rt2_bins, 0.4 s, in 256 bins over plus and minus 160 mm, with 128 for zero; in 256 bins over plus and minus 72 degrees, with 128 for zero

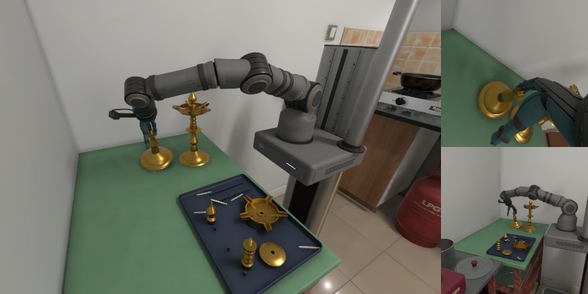R 569 -184 145, -1 1 -100, -36 -93 -1, 81, tips 12 -10 103, 18 95 102, 4 93 105. Base. Camera 664 483 467, -44 -76 -48, -88 48 4

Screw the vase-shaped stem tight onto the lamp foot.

0 125 110 128 127 127 137 0 128 128 128 127 120 130 127 127 128 128 128 128
